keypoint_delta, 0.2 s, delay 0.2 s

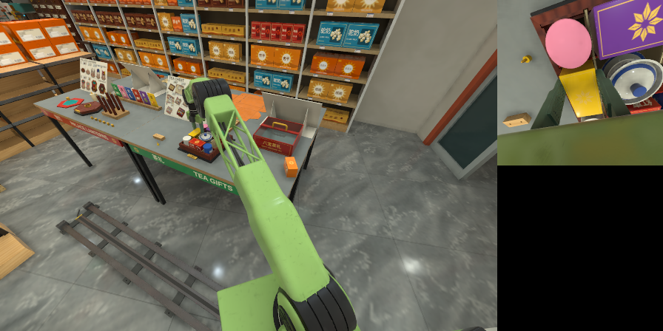R -330 682 1048, -1 100 0, 87 0 -50, 51. Base. Head -16 43. Camera 746, 0 69 73, 100 0 0

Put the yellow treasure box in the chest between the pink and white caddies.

R500500500487500507513500493 B500500500
